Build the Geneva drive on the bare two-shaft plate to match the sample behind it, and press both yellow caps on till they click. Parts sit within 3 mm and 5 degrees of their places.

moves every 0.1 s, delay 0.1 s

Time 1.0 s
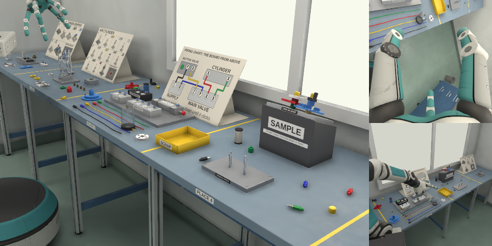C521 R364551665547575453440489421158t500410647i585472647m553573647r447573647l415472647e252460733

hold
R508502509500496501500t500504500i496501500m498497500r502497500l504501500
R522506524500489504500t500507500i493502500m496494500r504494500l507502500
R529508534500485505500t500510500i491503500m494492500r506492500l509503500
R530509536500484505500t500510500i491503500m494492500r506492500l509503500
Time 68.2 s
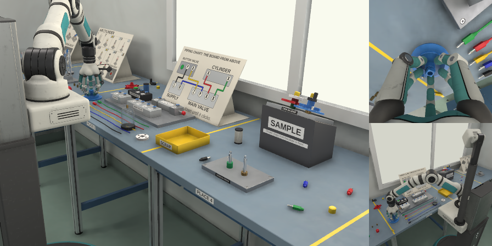C521 R383642743500600500416500446034t500476647i524493646m515521647r485521647l476493646e385528654

Rt500505500i496501500m497496500r503496500l504501500
Rt500505500i496501500m497496500r503496500l504501500
Rt500505500i496501500m497496500r503496500l504501500
Rt500505500i495501500m497495500r503495500l505501500
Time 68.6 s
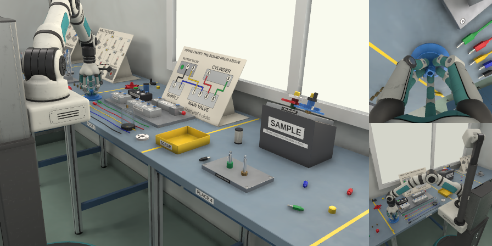C521 R383642744500600500416500446023t500482647i519494646m512516647r489516647l481494647e385528654

Rt500500499i495501500m496495500r500499500l501500500
Rt500500499i495502500m499499499l500500499
Rt500505498i497501498m496495497r504494497l505502498
R500500499t500511496i491503494m493490493r508489493l513504494
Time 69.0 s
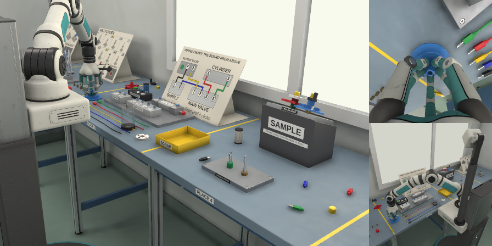C521 R383641743500600500416500446021t500482647i516494647m510515648r488516648l481494647e385528654

Rt500512495i489504493m491487492r510486492l516505492
Ri488504493
Rt500511494m491487491
Rr509487491l514505492
Rt500512494m490487491r510486491
Ri488505493l515506492
R500492498501502499500i487505492l515506491
R501479497503504500500t500513493m490486490r510485490l516506491
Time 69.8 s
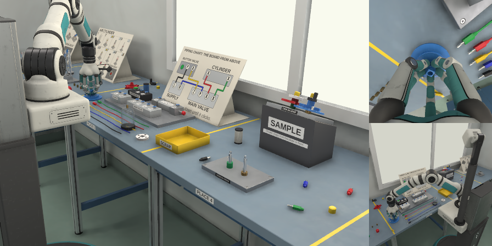C521 R383642743500600500416500446018t500484647i515495646m510514647r490515647l483494647e385528654

R503467494507508500500i486505491m489485489r510484489l517506490
R508460488511514501500t500514493i485506491m488485489r511483489l518506490
R515458481514519502500t500515492i484506490m488484488r511483488l519506489
R522460474516521503500
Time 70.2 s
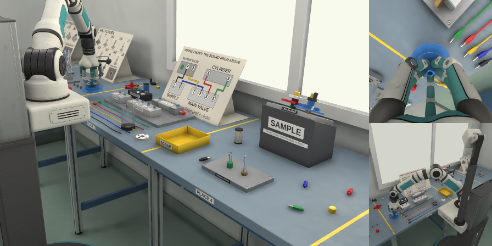C521 R386627741500599513408505461018t500484647i515495646m510514647r490514647l483494647e386516646

R527464468515522503500
R530469465513523503500
R532473463508522504500
R534477462503522505500
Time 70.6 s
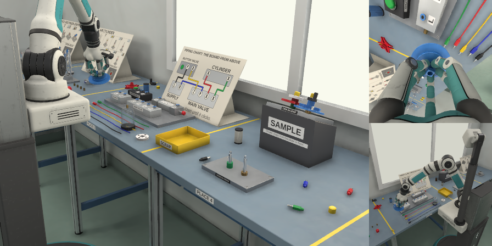C521 R398613727503594534400505496018t500484647i515495646m510514647r490514647l483494647e389498624

R535480462501522505500
R535482462500522504500
R536484461499522504500
R536486461499522504500
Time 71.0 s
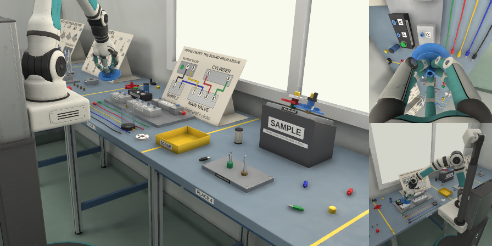C521 R414605711508594534404497529018t500484647i515495646m510514647r490514647l483494647e391490608

R537487460499522504500
R537488460499522504500
R537489460499522504500
R537490460500522504500i485506491m487485489l518507489
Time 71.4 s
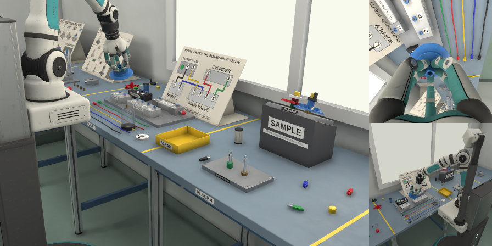C521 R431600694512594531420491559018t500484647i515495646m510514647r490514647l483494647e392487595

R536492459500523503500
R536493458500523503500
R536493459500522503500
R536493459500522502500
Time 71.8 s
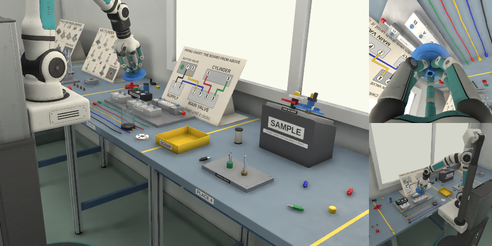C521 R447597676516595527445486582018t500484647i515495646m510514647r490514647l483494647e390486586

R536494458500523502500
R536495457501523502500
R535495457501523502500
R535496457501523502500
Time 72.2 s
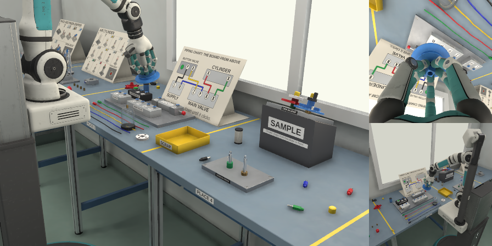C521 R462595658521595522477483596018t500484647i515495646m510514647r490514647l483494647e388485581

R534497456501522501500
R534497456501522501500
R534497455502523501500
R533497455502523501500m488484489r511482488l518508489
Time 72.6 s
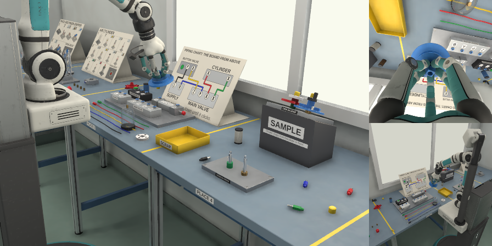C521 R477594639525595517511480597018t500484647i515495646m510514647r490515647l483494647e387485579

R533498455502523501500
R533499455502523500500
R532500454502522500500
R531499454502522500500
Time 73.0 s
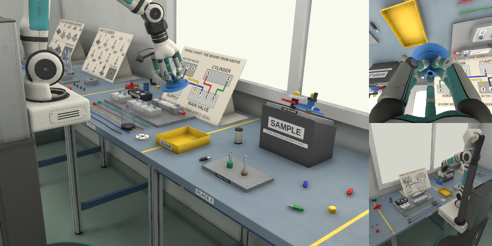C521 R491593620529595512544476587018t500484647i515495646m510514647r490514647l483495647e389485580

R531500454502523499500
R531501453502523499500
R531502453503522499500
R530502453504522499500
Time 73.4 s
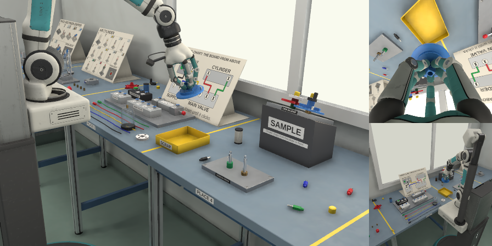C521 R505594599532595506570472566018t500484647i515495646m510514647r490514647l483495647e396486581

R530503453504522499500t499514492m488484488l519506489
R530504453503522499500
R529505454503523499500
R529506454504523499500
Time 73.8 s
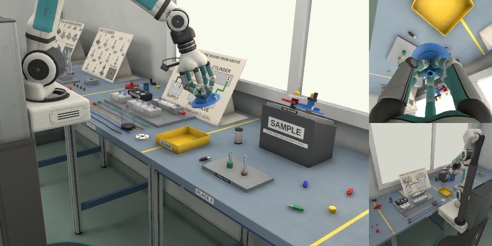C521 R518596579534594501587468537018t500484647i515495646m510514647r490514647l483494647e406488579

R528507453504522498500
R528508453504522498500
R528510454504522501500
R528512455505522505500
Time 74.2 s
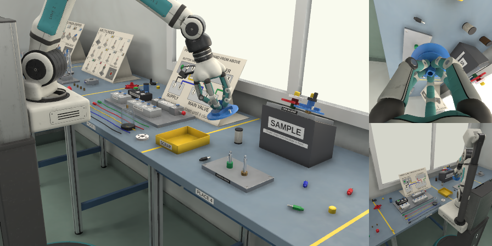C521 R531599559534594496594466503018t500484647i515495646m510514647r490514647l483494647e419492575

R528515456506522509500
R527517457506522512500
R524520462505521513500
R520522470504518512500
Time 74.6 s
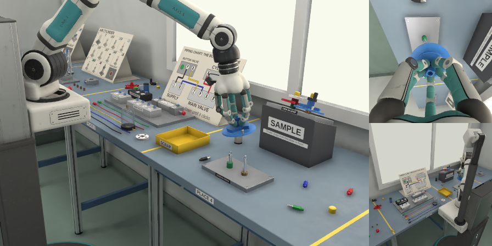C521 R543607540517598495593482469018t500484647i515495646m510514647r490514647l483494647e438503566

R514525479503515510500
R507527487502512508500
R502524494502508505500
R500518498501504502500t499515492i486507492l518508489
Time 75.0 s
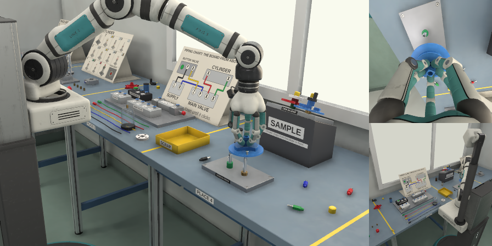C521 R548619531501600498586498449018t500484647i515495646m510514647r490514647l483494647e454521559

R499511500
hold
hold
hold
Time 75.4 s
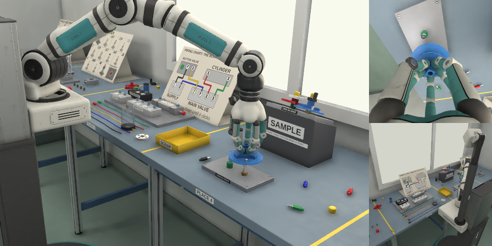C521 R548623531500600499585499447018t500484647i515495646m510514647r490514647l483495647e457525558

hold
hold
hold
hold
Rt499514492i486506491l519506489
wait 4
R498498501
hold
R498498501
hold
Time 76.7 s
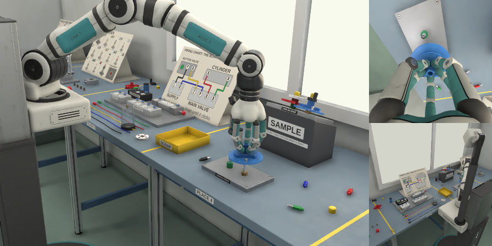C521 R548623531500600499585499447018t500484647i515495646m510514647r490514647l483494647e456524558

Rt499515492m488484489l519508488
R498499500
R499501500
R500503500499500501500
R500503501t499514492
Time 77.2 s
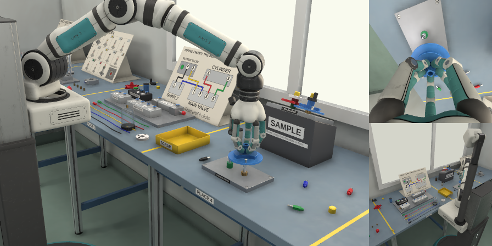C521 R548624531500600499585499447018t500484647i515495646m510514647r490515647l483495647e456524558

R499500502
R498500503
R497500503
R497499500
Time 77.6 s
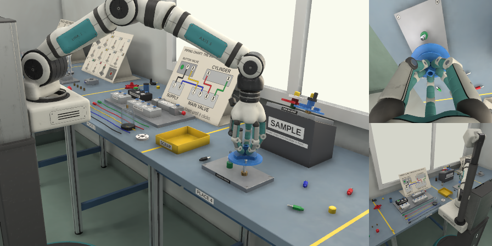C521 R548625532499600498585500447018t500484647i515495646m510514647r490515647l483495647e457525559

R498498498
R499498498
R499498500
R498499502
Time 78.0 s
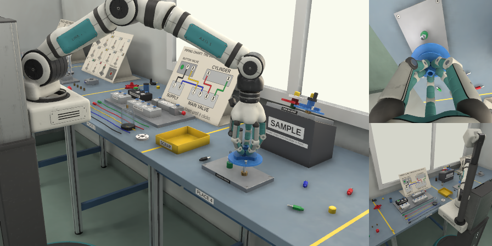C521 R548625532499600498585500448018t500484647i515495646m510514647r490515647l483495647e457525559

R498502501t499514492l519507488
R499503500t499514492
R499504500t499514492
R498504500t499514492
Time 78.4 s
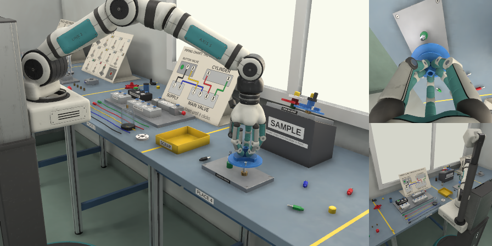C521 R548626532499600498585500447018t500484647i515495646m510514647r490515647l483495647e457526559

R498504500t499514492i486505492m487484488
R498504500t499514492
R498504500t499514492
R499504500t499514492
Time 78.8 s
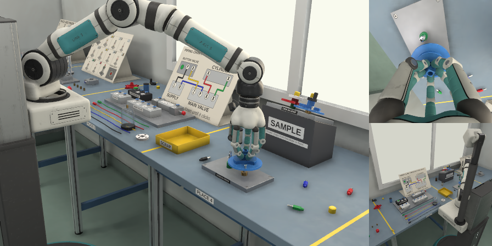C521 R548629532499600498585500447018t500484647i515495646m510514647r490515647l483495647e458526558

R498505500t499514492
R498504500t499514492
R499503500t499514492
R499504500t499514492
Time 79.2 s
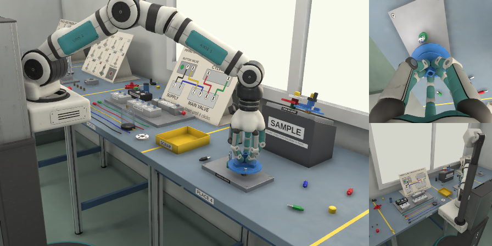C521 R548631532499600498585500447018t500484647i515495646m510514647r490515647l483495647e459527558

R499504500t499514492
R499504500t499514492
R499504500t499514492
R498504500t499514492
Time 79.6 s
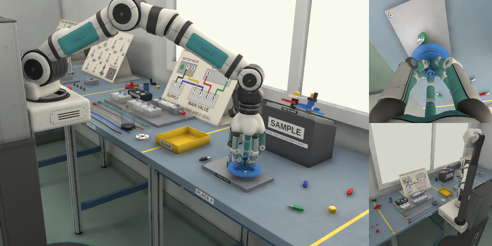C521 R548634532499600498585500447018t500484647i515495646m510514647r490515647l483495647e459529558

R498503500t499514492
R499502500t499514492r511481487
R499501500t499514492
Rt499514492
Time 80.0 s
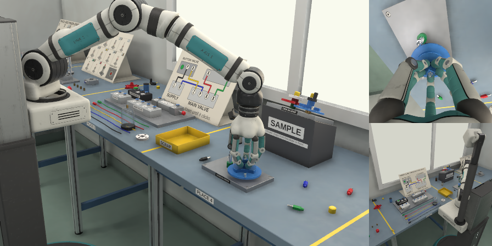C521 R548636532499600498585500447018t500484647i515495646m510514647r490515647l483495647e460530558

Rt499514492
Rt499514492
Rt498514492
Rt498514492
Rt499509496i492504495m492490494r507488493l512504494
Rt500501499i498501499m499498499r501498499l502501499
R498499500t500499500i501500500m500501500r500501500l499500500
Rm500501500
Rt500499500i501500500r500500499
R499499500m500500499r499500500l499500500
Rt500496499i504499499m502503499r497503499l496499499
Rt500492499i508497499m505506499r495506499l492497499
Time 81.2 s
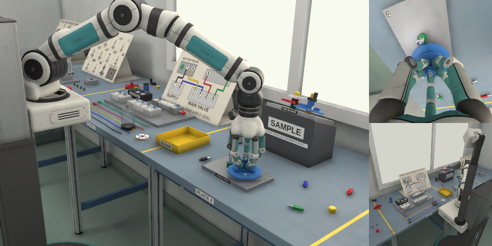C521 R548636532499600498585500447022t500482647i517494647m511516648r489516647l481494647e460530558

Ri507498500m504505499r496504499l494498500
Rt500496500i504499501m502503500r498502500l497499501
Rl500500501
R499492501t500499500i501500500m501501500r500501500l500499500
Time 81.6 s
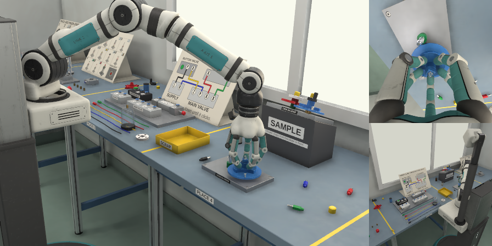C521 R548636532499600498585500447035t500474646i524492646m515521646r485521646l475492647e460530558

R499478501
R496467505499499498500
R491466515499495494500l499500500
R486470527498492489500
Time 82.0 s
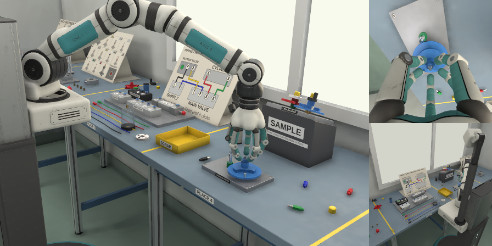C521 R548628532500600497585498448037t500473646i525492646m515521646r485521646l475491647e457525559

R482479536497490486500
R480487542497489486500
R480491544497489486500
R479492544498488487500
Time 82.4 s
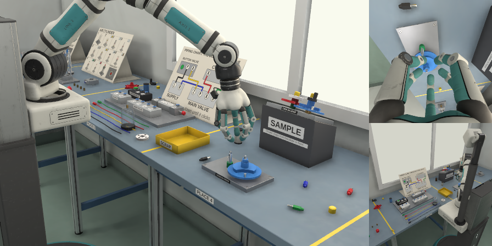C521 R542619547520598495590480461037t500473646i525492646m516522646r485521646l474491647e442507567

R477493546499487490500
R477494549499487494500
R478495550499487498500
R479495550499487501500
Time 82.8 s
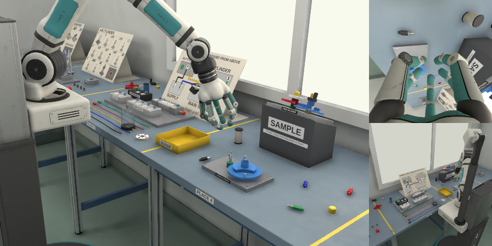C521 R533616568536593497591465479037t500473646i525492646m516522646r485521646l474491647e429496575

R479495550499487501500
R478496550500487501500
R477497549500487501500
R478497549500487501500
